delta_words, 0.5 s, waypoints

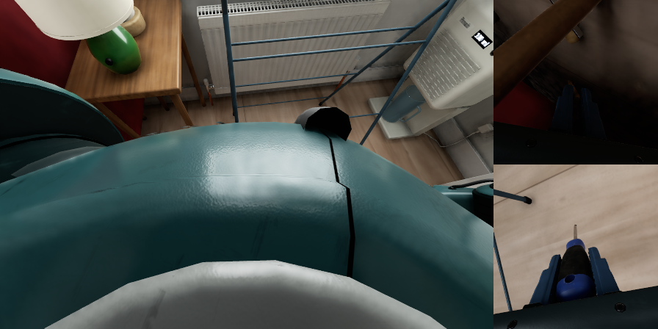R 388 712 148, 44 88 17, 6 16 -99, 33. L -542 800 327, -66 65 38, -9 43 -90, 9. Base. Head 18 69. Camera 918, 0 93 36, 100 0 0

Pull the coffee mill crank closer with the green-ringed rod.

R right 0 close 33 L near 4 tipnear 1 ccw 2 close 9 B500500500 E500500
